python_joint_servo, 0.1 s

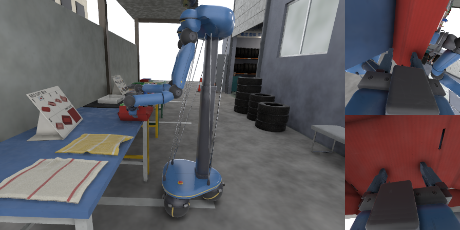R joints -20 8 84 0 -92 19, 461 -75 815, 1 0 -100, 2 -100 0, 94. L joints 20 7 80 54 -106 -16, 443 167 883, -2 -84 -55, -4 -55 84, 50. Torso joints 751. Base. Camera 195 1505 1232, -2 -97 -26, -100 1 3
right.servo_j([-0.352, 0.142, 1.468, -0.002, -1.605, 0.336])
right.gripper.move(0.094)
left.servo_j([0.355, 0.121, 1.392, 0.942, -1.857, -0.286])
left.gripper.move(0.050)
torso.move(0.751)
base.move(0.000, 0.000, 0.000)

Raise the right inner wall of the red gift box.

right.servo_j([-0.354, 0.142, 1.429, -0.007, -1.575, 0.324])
left.servo_j([0.315, 0.155, 1.321, 0.985, -1.819, -0.260])
torso.move(0.750)
